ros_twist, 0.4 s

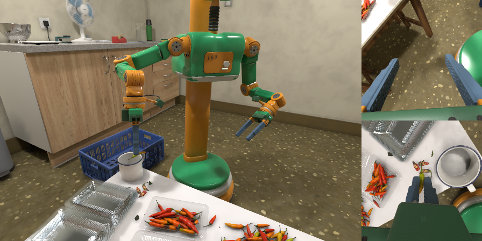R 358 -383 141, 25 -6 -97, -97 -1 -25, 7. L 262 83 86, 14 -78 -62, -96 5 -28, 80. Camera 929 -399 479, -89 26 -39, 27 96 1

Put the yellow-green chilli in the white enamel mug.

right_twist: {linear: {x: -0.111, y: -0.041, z: -0.030}, angular: {x: 0.29, y: 0.21, z: -0.16}}
right_gripper: {position: 0.005}
left_twist: {linear: {x: 0.000, y: -0.001, z: 0.000}, angular: {x: 0.00, y: 0.00, z: 0.00}}
left_gripper: {position: 0.080}
